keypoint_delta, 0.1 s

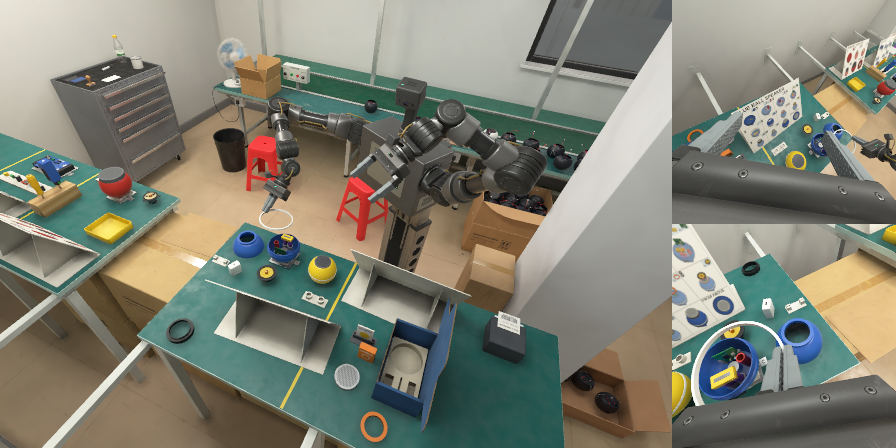R -251 962 1098, -48 66 -58, -77 0 63, 2. L 108 558 754, -73 62 -29, -37 0 93, 110. Base. Camera 1140, 4 68 73, 100 -5 0

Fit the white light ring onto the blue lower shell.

R521520449498513517506513513 L500501498500499500500500500 B500500500
